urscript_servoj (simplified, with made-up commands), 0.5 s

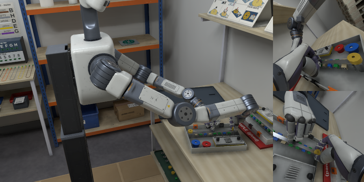R joints 54 18 -29 42 68 -75 -70, 684 -199 50, 0 0 -100, 34 94 0, 17, tips 14 30 124, 24 62 125, 6 62 126, -10 41 58, -21 40 52. L joints 49 7 -73 63 100 -19 -55, 582 -173 45, 19 -49 -85, -31 80 -52, 0, tips 21 -44 81, 18 -46 124, 6 -43 75, -10 -40 66, -22 -38 60. Torso joints 765. Base. Camera -9 -1138 814, 19 88 -44, 97 -23 -6
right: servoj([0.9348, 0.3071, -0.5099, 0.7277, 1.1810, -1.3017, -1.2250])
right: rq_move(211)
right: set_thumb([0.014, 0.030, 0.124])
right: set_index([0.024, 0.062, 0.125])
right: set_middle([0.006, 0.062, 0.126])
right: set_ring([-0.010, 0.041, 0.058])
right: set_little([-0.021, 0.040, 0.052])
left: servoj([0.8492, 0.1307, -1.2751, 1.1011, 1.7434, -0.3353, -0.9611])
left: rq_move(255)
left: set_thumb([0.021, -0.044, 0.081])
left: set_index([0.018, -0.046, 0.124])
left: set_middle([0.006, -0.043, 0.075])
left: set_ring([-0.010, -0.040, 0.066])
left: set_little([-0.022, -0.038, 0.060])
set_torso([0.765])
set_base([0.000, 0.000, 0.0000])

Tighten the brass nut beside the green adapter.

right: servoj([0.7850, 0.3641, -0.4952, 1.0267, 0.9845, -1.1384, -0.6786])
right: rq_move(252)
right: set_thumb([0.017, 0.051, 0.117])
right: set_index([0.022, 0.052, 0.121])
right: set_middle([0.005, 0.051, 0.121])
right: set_ring([-0.010, 0.044, 0.055])
right: set_little([-0.021, 0.042, 0.051])
left: servoj([0.8365, 0.1189, -1.2704, 1.0685, 1.7513, -0.3482, -0.9924])
left: set_index([0.020, -0.035, 0.119])
set_base([0.000, 0.000, -0.0001])
